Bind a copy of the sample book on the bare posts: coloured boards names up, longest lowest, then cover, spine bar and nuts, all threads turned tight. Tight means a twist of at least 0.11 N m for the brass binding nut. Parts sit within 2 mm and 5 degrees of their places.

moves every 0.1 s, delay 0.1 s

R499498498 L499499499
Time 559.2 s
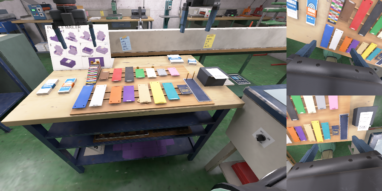C540 R551527381500600500597500522110e641465291 L428540375500600500597500522110e335505292

R504498499 L502501502
R512499501 L506503507500501500460
R525499504 L513507517500501500460
R538499507 L520512527500502500477
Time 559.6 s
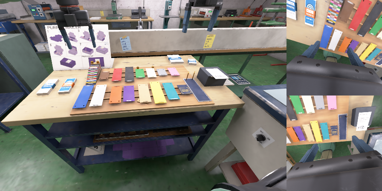C540 R555526382500600500597500522110e642466291 L430542378500600500598500522078e336505294

R547499509 L525515533
R553498510 L528517538501502500500e531507536
R554498509 L528517539501503500500e534507536
R553498508 L528518539501503500500e536510536
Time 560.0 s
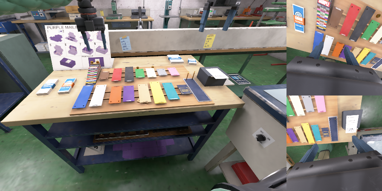C540 R572527385499600500597501522110e652475286 L439548391500600499598500519066e346507306

R551498509 L527518538501503500500e536513535
R551497509 L526517538501503500500e538512534
R553497509 L527518539501503500500e541513534
R553498509 L528517538501502499500e543515533
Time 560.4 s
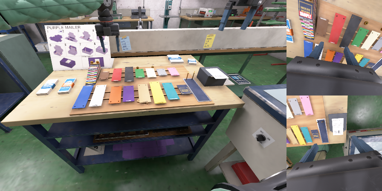C540 R599527390499600500597501522110e662486281 L453557411500600500599501514066e361511320

R554498509 L528520538501502499500e544516531
R553498509 L526522537501503500500
R552497509 L523528533
R549497509 L519537527501502500500
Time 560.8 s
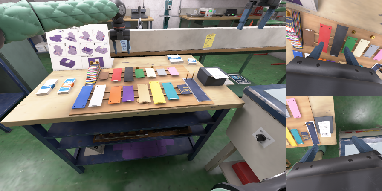C540 R622527394499600500597501522110e667496278 L465567427500600499599500510066e378516332

R539497506 L512542518e525527518
R525497503 L505541508e514526512
R513497501 L501533502e509523509
R504497499 L500523500e508518507
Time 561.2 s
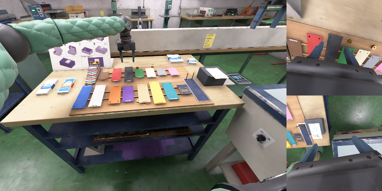C540 R637527397499600500597501522110e670500277 L470585434500600499600500509066e386525338

L499512499e507511505
L499506498e508507505
L500502499
hold
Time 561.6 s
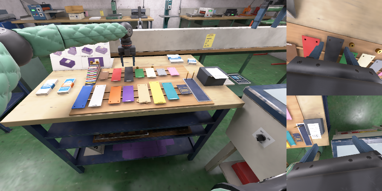C540 R638526397500600500597500522110e670500277 L470591434500600500600500509066e386529338

hold
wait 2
L499498498
R499497497 L498497498
R498496497 L498497498
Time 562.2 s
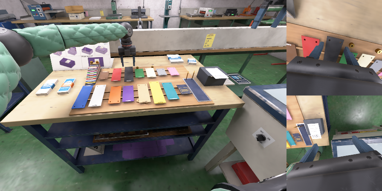C540 R638526397500600500597500522110e670500277 L470591434500600500600500509066e386529338

hold
L499498498
hold
hold
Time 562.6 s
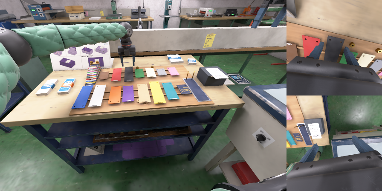C540 R637526397500600500597500522110e670500277 L470590434500600500600500509066e385529338

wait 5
L500505499
L501511500
L501513500500501500500
L500510499
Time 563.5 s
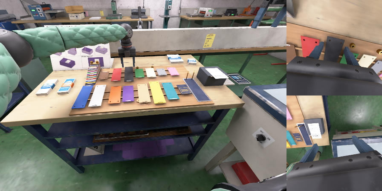C540 R637526397500600500597500522110e670500277 L470593434500600500600500509066e386530339

L499505498
hold
hold
L500498499500500500488
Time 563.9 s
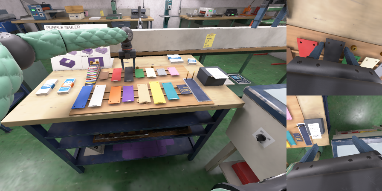C540 R637526397500600500597500522110e670500277 L470596434500600500600500508066e385532339

hold
hold
hold
hold
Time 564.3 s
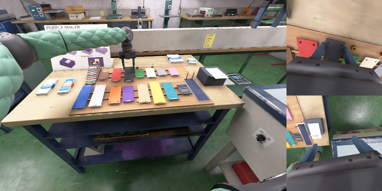C540 R637526397500600500597500522110e670500277 L471596434500600500600500508057e386532339

hold
L500491499
L502483498
L510473493e512489502
L520467489e517485503
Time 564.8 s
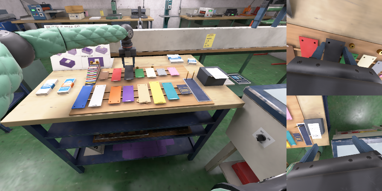C540 R637526397500600500597500522110e670500277 L471593434500600500600500508057e386531339

R500498497 L531469484e522487505
L540476479e526491507
L544485478e528496508
L546490477e530498509
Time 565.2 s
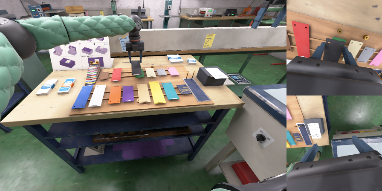C540 R637526397500600500597500522110e670500277 L484581428500600500600500508057e392523339

L546495476e530500509
L547498476e532501509
L546499477e533502508
L548499476e535503508
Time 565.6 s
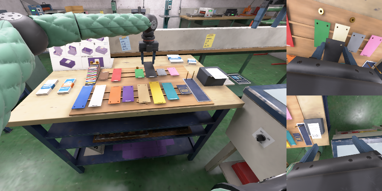C540 R637526397500600500597500522110e670500277 L506579416500600500600500508057e402520342

L547498476e537502508
L546498476e537502507
L547498476e538503506
L546498476e539503505
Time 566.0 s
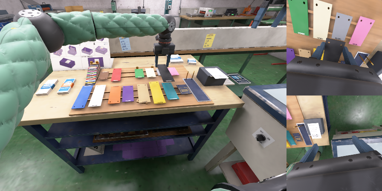C540 R637526397500600500597500522110e669500277 L525580407500600500600500508057e415519344

L547498476e541504504
L546499477e542504503
L548499476e544504502
L546498477e543505501
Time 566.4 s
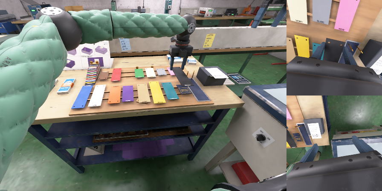C540 R637526397500600500597500522110e669500277 L548579396499600500600501508057e430518344

L543499478e542506500
L538499480e538507499
L528500485e531507499
L516501491
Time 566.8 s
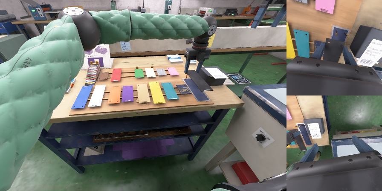C540 R637526397500600500597500522110e669500277 L565580387500600500600500508057e445518344

L507501495
L502501497
hold
hold
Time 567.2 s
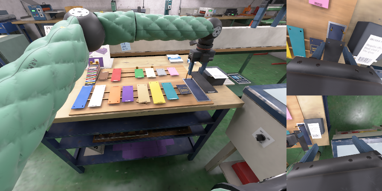C540 R636526397500600500597500522110e669500277 L569581386500600500600500508057e449518344

hold
hold
hold
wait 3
L499498502
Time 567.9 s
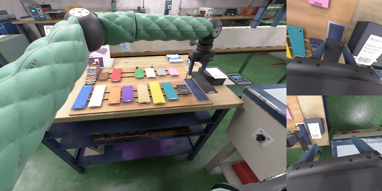C540 R637526397500600500597500522110e669500277 L569581386500600500600500508057e449518344

L499499506
L498499511
L497499515
L497499514
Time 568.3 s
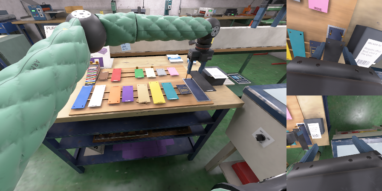C540 R637526397500600500597500522110e669500277 L568581390500600500600500508057e449519344

L498499510501499500500
L499498505
L499498502
L499498500
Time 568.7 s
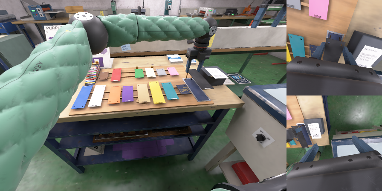C540 R637526397500600500597500522110e669500277 L568582394500600500600500509057e451521344

hold
L499500499
L499503499
L499505499
L499507499e509509501
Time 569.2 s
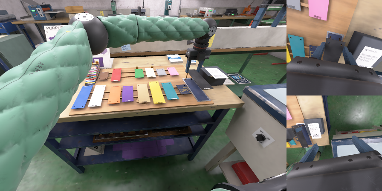C540 R637526397500600500597500522110e669500277 L568582394500600500600500509057e451521344

L499513498e508510501
L499519498e508514502
L499522499
L500521499
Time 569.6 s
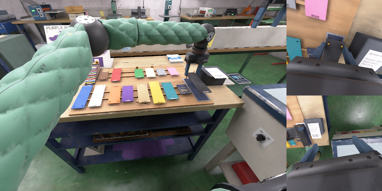C540 R637526397500600500597500522110e669500277 L568587394500600500600500509057e451523345

L499517499
L499512499
L499505498
hold
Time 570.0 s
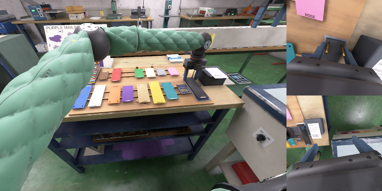C540 R637526397500600500597500522110e669500277 L568597394500600500600500509057e451528346

hold
hold
L499499499500500500510
L499499499500500500509
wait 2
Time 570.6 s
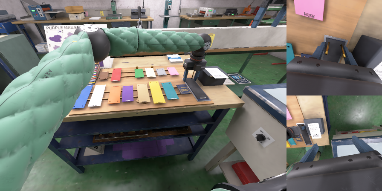C540 R637526397500600500597500522110e669500277 L568597394500600500600500509065e451528346

L500495499
L500488499
L499477499e508495498
L498465498e507487496
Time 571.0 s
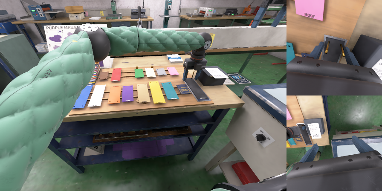C540 R637526397500600500597500522110e669500277 L568595394500600500600500509066e451528346

L492463497e502487497
L483470495e491489498
L470481493e477493500
L458490490e464496501
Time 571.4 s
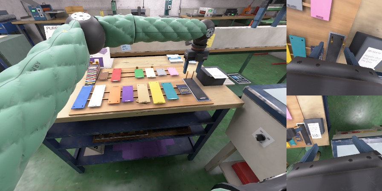C540 R636526397500600500597500522110e669500277 L564582393500600500600500509066e447520344

L452497488499500500497e458500501
L450498488e456502500
L450498487500500500500e455501498
L450499487e456501496
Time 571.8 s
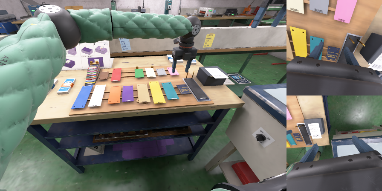C540 R637526397500600500597500522110e669500277 L548580390500600500600500509066e426516344

L449500487e456503494
L449503487e457505493
L455509489e463508494
L463518491e471512496
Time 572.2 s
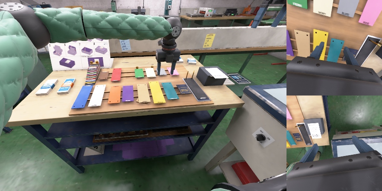C540 R637526397500600500597500522110e669500277 L526580385500600501600500509063e404515341

L475521493
L488517496
L497511498
L499506499
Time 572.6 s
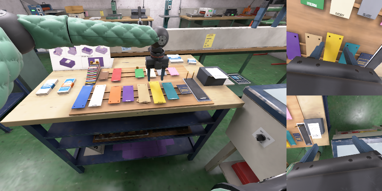C540 R637526397500600500597500522110e670500277 L513588382500600500600500509063e394519339

L499501499
hold
hold
L499499499
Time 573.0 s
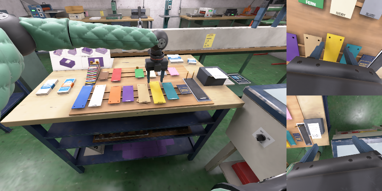C540 R637526397500600500597500522110e669500277 L512591382500600500600500509063e394520339

hold
hold
hold
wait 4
L499504499
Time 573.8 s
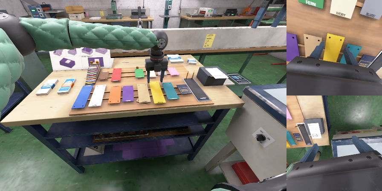C540 R637526397500600500597500522110e669500277 L512591382500600500600500509063e394520339

L499510499
L499512499
L500509499
L500504499
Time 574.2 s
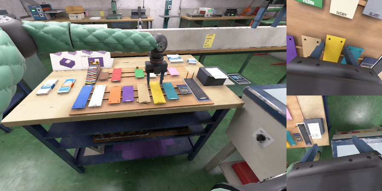C540 R637526397500600500597500522110e669500277 L512595382500600500600500509063e394523340

hold
hold
L499498499500500500491
L499499499
hold
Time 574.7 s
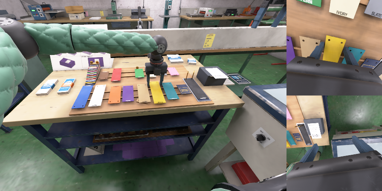C540 R637526397500600500597500522110e669500277 L512596382500600500600500509063e394523340

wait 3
L499498499500500500496
hold
hold
L500491498
L500482498e505493500
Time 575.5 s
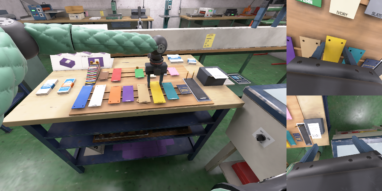C540 R637526397500600500597500522110e669500277 L512596382500600500600500509057e394523340

L502470499e507487499
L506462500e510486499
L518466503e524490504
L532476505e535495508
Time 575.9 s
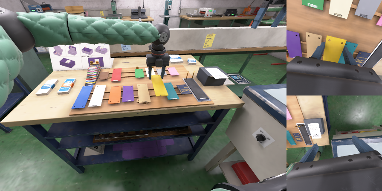C540 R637526397500600500597500522110e670500277 L515583383500600500600500509057e395517339

L543488507e547501512
L548496508e552505512
L551499509e556507511
L550499509e556509509
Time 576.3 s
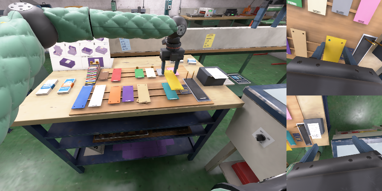C540 R637526397500600500597500522110e669500277 L534579386499600499600501509057e412515342

L551499509e559509507
L551499508e559510504
L549499508e558512502
L543500507e552512500
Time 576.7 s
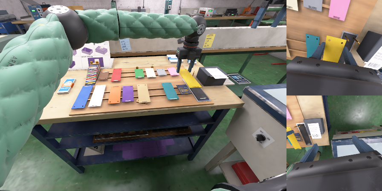C540 R637526397500600500597500522110e669500277 L556579390499600499600501509057e435517344

L530501505e539511499
L517502503e527512500
L507502501e516510500
L502501499
